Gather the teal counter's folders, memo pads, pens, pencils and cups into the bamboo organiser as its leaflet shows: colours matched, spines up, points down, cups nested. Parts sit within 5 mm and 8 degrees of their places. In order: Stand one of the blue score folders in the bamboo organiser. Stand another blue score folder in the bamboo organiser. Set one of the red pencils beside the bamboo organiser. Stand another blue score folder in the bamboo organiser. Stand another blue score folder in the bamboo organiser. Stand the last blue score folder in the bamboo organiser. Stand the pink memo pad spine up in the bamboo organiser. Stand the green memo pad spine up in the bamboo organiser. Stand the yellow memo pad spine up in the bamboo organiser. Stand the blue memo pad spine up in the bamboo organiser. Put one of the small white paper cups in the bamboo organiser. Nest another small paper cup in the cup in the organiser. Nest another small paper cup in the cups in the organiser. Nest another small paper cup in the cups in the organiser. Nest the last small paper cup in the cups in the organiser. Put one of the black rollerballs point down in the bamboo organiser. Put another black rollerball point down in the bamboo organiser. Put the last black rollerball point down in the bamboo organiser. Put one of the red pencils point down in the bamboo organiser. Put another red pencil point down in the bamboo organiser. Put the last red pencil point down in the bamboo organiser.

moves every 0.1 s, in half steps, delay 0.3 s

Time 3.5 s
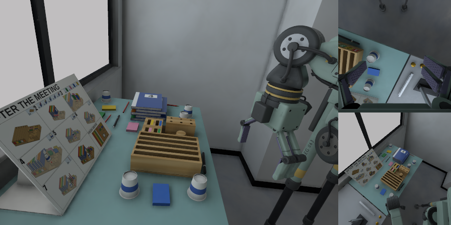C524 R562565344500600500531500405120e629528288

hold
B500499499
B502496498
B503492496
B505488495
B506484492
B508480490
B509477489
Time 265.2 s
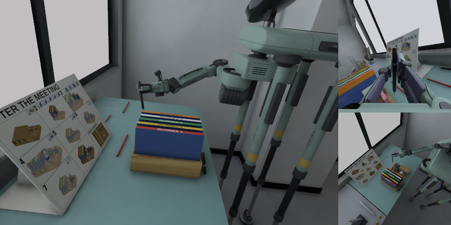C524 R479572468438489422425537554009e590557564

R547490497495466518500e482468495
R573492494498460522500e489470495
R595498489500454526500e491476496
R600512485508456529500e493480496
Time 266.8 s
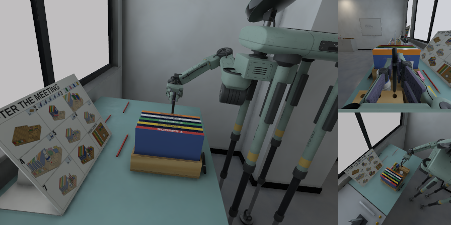C524 R516578463496500400400500504009e592539560

R500524500e502534511
R498530499
R498538499
R500540500
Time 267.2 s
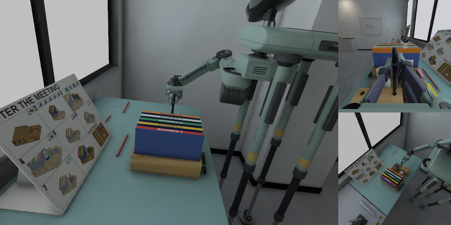C524 R516581463496500400400500504009e592544562

R502538501
R500530500
R500524500502500501510
R500512500
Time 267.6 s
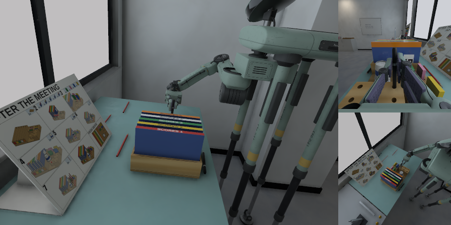C524 R516588463496499400400500504009e590550563

R500504500
hold
hold
hold
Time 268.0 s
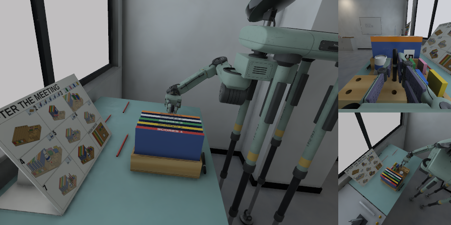C524 R516593463496500400400500504017e589554564

R500496519e508486498
R501494536499502497500e519482496
R498490539493510488500e534492496
R493488533484520478500e543506496
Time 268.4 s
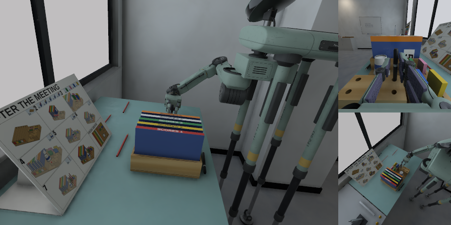C524 R516593463496500400400500504019e589553564

R487484527477526469500e545512496
R487480525472528463500e551512495
R491472525466524457500e548508493
R493470526464518456497e539500492
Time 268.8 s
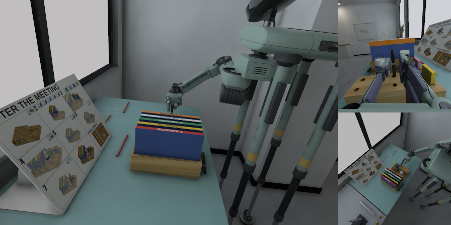C524 R515591471486494401402511513019e596552563

R494464527463508455500
R496460528464500456500
R501458529465488458500
R503458528467478460500e478466498
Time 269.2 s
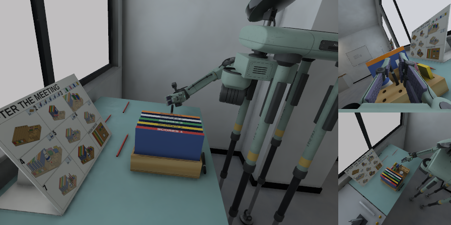C524 R513585477466478408414546521017e605552562

R502462527472464466500e459482505
R500468526480454473500e450500511
R498482525491448480500e429500511
R495496523503444485500e405490508
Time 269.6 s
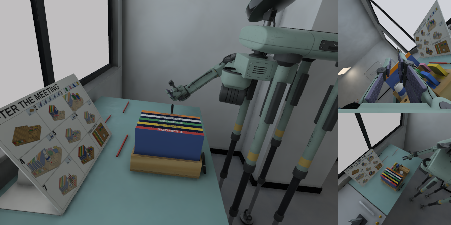C524 R513576483468467411432573498017e605547561

R490510520512444493500
R484522518520444499500e398518503
R479534518528446504500e400518497
R476542515535450508500e394504487
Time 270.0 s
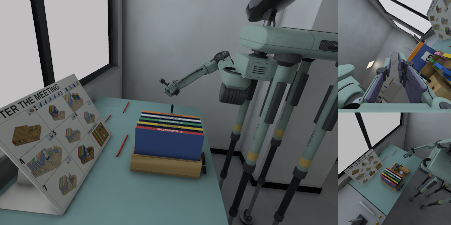C524 R513573488498467406449582472016e591545562

R474546514537454512500e394490477
R470550514540458516500e398486470
R466552516541458517500e402484463
R464552515542460520500e412484460
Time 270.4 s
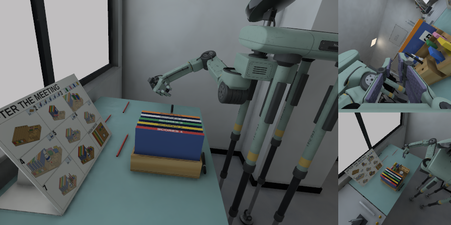C524 R508580492534487407457586473017e569547561

R460552515544462521500e417484456
R457552515545462522500e420480451
R454550516544464524500e426478448
R450548515545464526500
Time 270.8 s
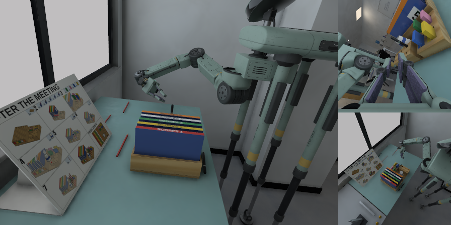C524 R501591495559519422453587486017e550544554

R444546517545466526500
R439542518547466527500
R433536519545466526500
R427530517545464526500
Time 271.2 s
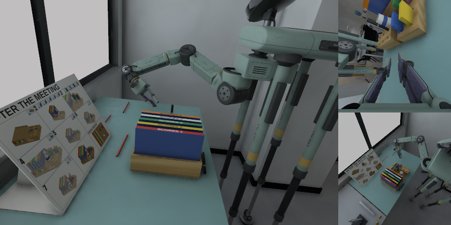C524 R491601499570550450442581499017e534540544

R420524517545466526500e446478425
R413518518547466527500
R404510517547466530500
R398502515545468529500e456504431
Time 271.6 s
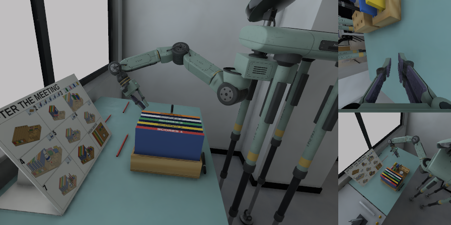C524 R477607502567573486428569508016e522537531

R386494515545474534500e457514434
R382490510541482536500
R384484504537494538500
R385480498534506543500
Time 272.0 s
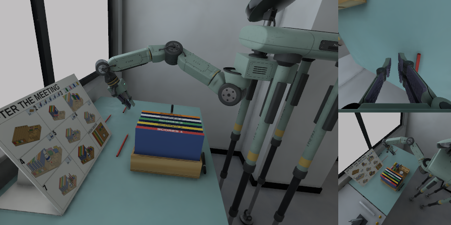C524 R456608506551583525414550510017e511536516

R400482493527520546500e471528446
R418486488521530545500
R437494483512538544500
R453496481509542541500
